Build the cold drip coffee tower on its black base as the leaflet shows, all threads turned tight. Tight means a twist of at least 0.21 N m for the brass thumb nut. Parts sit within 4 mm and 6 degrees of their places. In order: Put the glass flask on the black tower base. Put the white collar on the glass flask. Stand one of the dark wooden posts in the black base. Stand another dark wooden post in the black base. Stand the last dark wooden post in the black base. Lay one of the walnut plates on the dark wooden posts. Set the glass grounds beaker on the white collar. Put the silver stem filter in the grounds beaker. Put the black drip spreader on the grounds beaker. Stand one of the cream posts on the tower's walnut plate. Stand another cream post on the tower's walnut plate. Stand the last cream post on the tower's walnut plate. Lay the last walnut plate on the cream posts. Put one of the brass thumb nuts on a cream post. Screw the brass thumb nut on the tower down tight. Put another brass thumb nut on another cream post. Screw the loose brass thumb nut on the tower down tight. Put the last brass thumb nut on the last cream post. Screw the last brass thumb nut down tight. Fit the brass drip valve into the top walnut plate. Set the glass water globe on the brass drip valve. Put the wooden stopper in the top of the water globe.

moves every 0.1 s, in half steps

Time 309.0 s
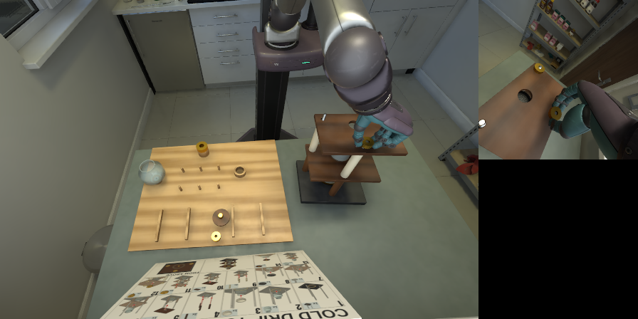C554 R567594329500600498600500503020t515529624i523564625m506563625r490543556l478542551e542528412

R497504503500502500500
R499500501500516500500
R497500503500534500500
R497500503500558500500
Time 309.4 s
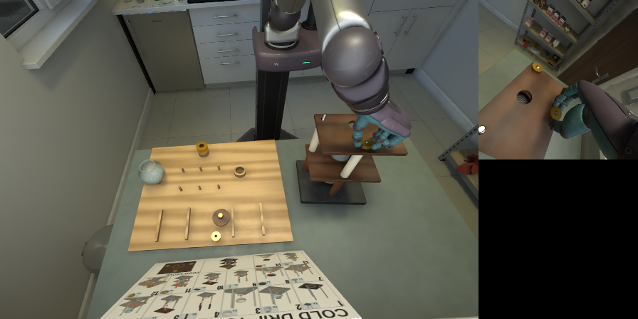C554 R567594329500600499600500493019t515529624i523564625m506563625r490543556l478542551e542526413

R497498503500582500500
R497498503500602500500
R497498503500618500500e552432587
R499496501499628501500
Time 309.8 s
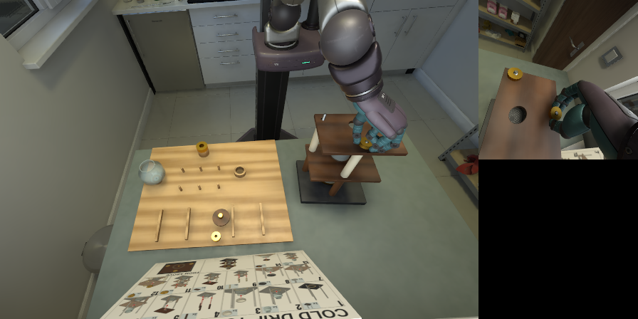C554 R567594329499600500581500442019t514529624i523564625m506563625r490543556l478542551e546516424

R499496501499632501500
R499496501497632500500
R499496501497630500500e627498560
R499496501497628500500
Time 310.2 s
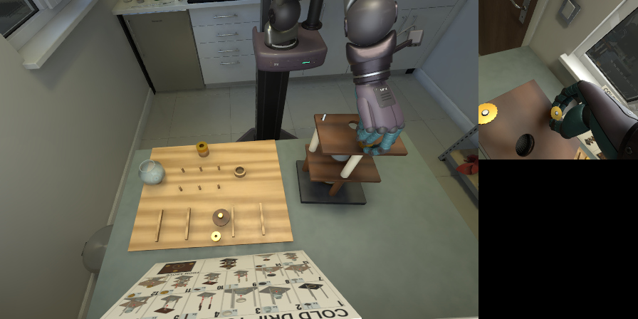C554 R567594329499600501523501403019t514529624i523564625m506563625r490543556l478542551e560510436

R500496503499626501500
R500496503499628501500
R500498503497630503500e677616503
R500498503499632504500
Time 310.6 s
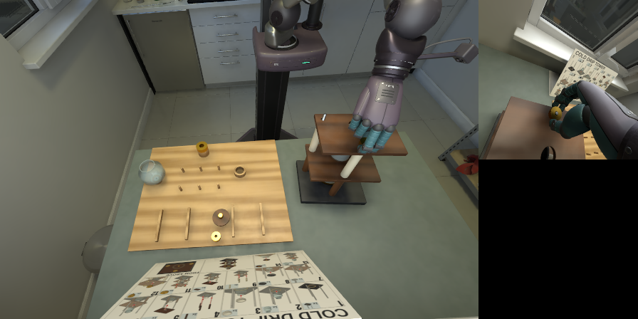C554 R567594329500600501455501410019t514529624i523564625m506563625r490543556l478542551e586520440

R500500503499634504500
R500500503500634503500
R500500503500634503500
R500500503501628501500
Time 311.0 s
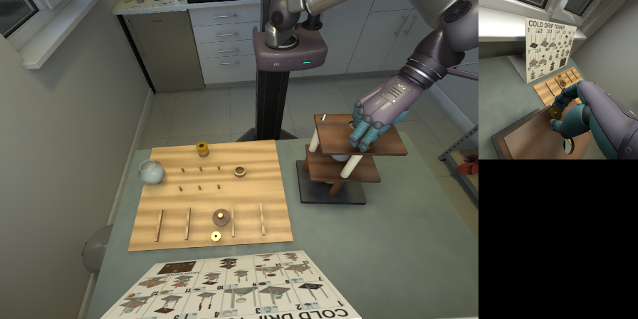C554 R567594329500600500411500454019t513529624i523563625m506564625r490543556l478542551e601541432

R500500503501620501500
R500500503501600501500
R500500503503578500500
R500500503501552499500
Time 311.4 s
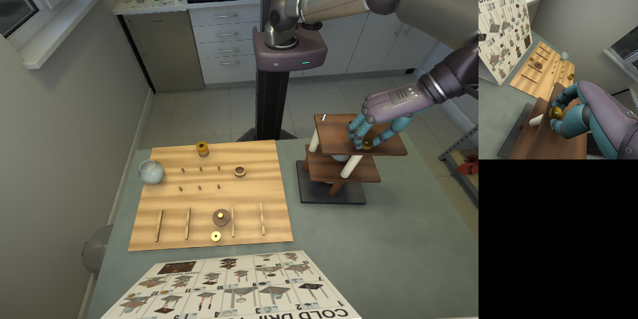C554 R568594329499600501401499515019t512529624i523564625m506564625r490543556l478542551e594552417

hold
hold
Rt505516495m500490496
hold
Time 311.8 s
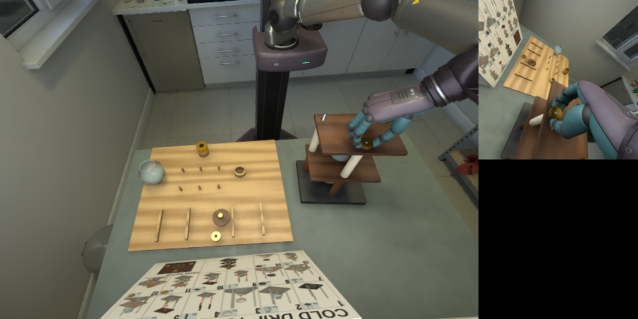C554 R568594329499600500403499524019t513529624i523564625m506564625r490543556l478542551e590554413

hold
R497498503500486497500t502510498i499494499m500494498
R497496503499472499500t500502500i500499500m500499500e531488529
R497494503499446499500t499498500i500502500m500502500
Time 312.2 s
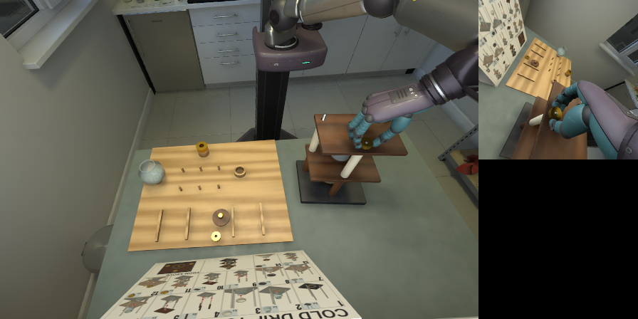C554 R568594329500600500401500516022t514528625i523565626m506565626r490543556l478542551e592553415

R499494501499422499500t499497500i500504500m500504500
R499492501500398500500t500495500i500505500m500505500r500499501l500499501
R499494504500380500500m500504500r500497503l500498504
R497496506500370500500t501498500r500498506l500499503e512402601
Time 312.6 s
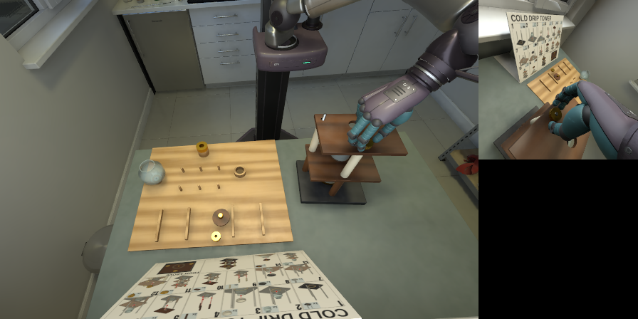C554 R568593328501600500407501463031t513523625i523570626m506570626r490540558l478540554e600544428

R497498506500366500500t501499500l501498503
R499498504499364501500t501500500r500500503l501499504
R499498504499364501500r500500502
R500498503499364501500r500500502l500501503
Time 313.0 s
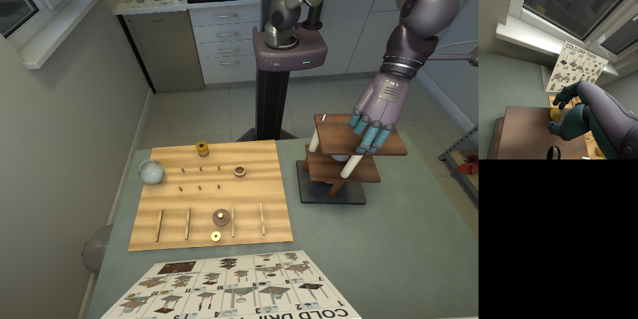C554 R567593329501600501455502411032t514523625i523570626m506571626r490540563l479539558e593526440

R500496503499366501500r500500502l500500502
R499494501497368500500r500500502
R499492501496370499500r500500502e335452466
R499490501494368497500e356482454
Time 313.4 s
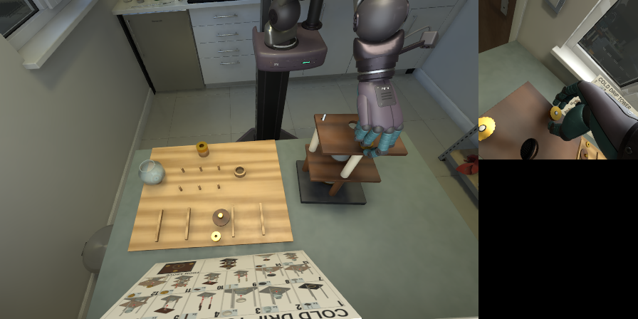C554 R567594329499600503524503403032t514523625i523570626m506571626r490540566l478539559e566511438

R500490503494366497500
R499492501496362496500
R499494501497362497500
R497496500499368496500
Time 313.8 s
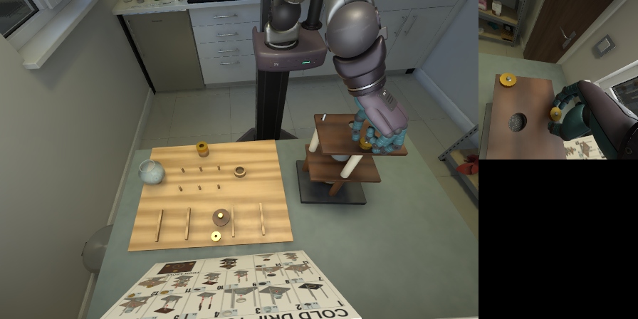C554 R568594329498600501577502436032t514523625i523570626m506571626r490540566l478539559e550514427

R496498501499378496500
R494500503499398496500
R496502504500420497500
R497502503500448497500
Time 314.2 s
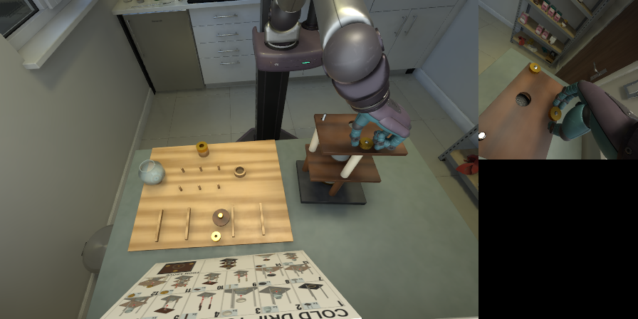C554 R567594329499600500600501495032t514523625i523570626m506571626r490540566l478539559e542525415

hold
hold
hold
hold
R497498503500506500500t501505500i500495500m500496500
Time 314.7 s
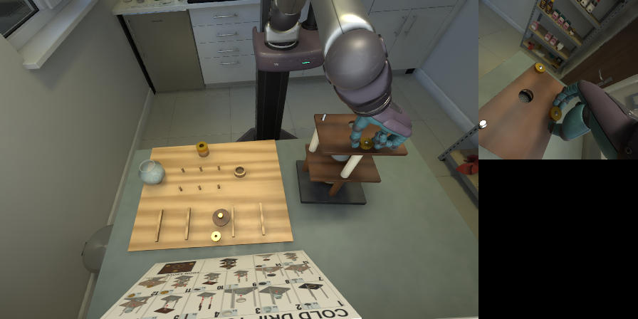C554 R567594329500600500600500503032t514523625i523570626m506571626r490540566l478539559e541528412

R497498503500514500500t501506500i500494500m500494500
R497496503500534500500t500506500i500493500m500494500e513472524
R500496503500556500500t500502500i500493500m500494500
R500496503500586500500t500500499i500499499m500497499
